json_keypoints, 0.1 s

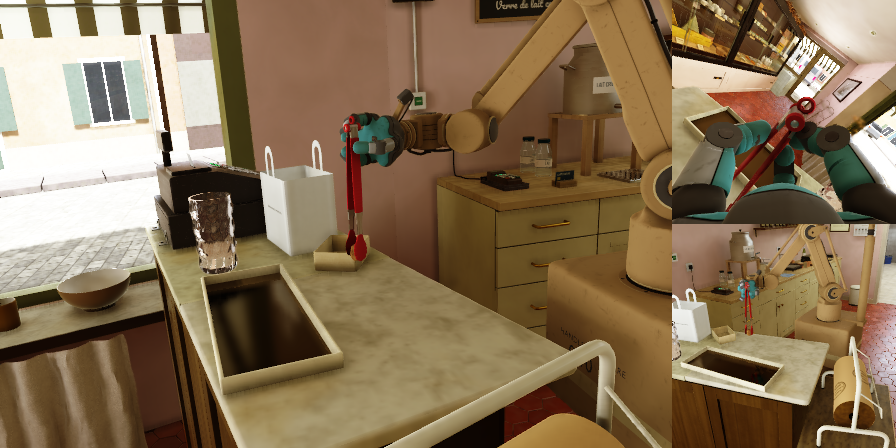R 538 -232 297, 87 49 -1, 49 -86 11, 18, tips 0 -26 118, 14 8 114, -14 8 114. Camera 747 740 410, -17 -95 -26, -98 19 -7
{"arm": {"points": [433.6, -291.1, 297.6, 528.6, -215.4, 294.7, 547.2, -248.2, 298.8], "thumb": [0.0, -26.0, 118.0], "index": [14.0, 8.1, 113.7], "middle": [-13.8, 8.0, 113.6]}}

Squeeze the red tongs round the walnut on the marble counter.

{"arm": {"points": [426.9, -340.6, 297.1, 530.7, -279.4, 295.1, 540.5, -300.3, 297.6], "thumb": [0.0, -13.0, 110.3], "index": [5.7, 3.5, 106.4], "middle": [-5.9, 2.9, 106.5]}}
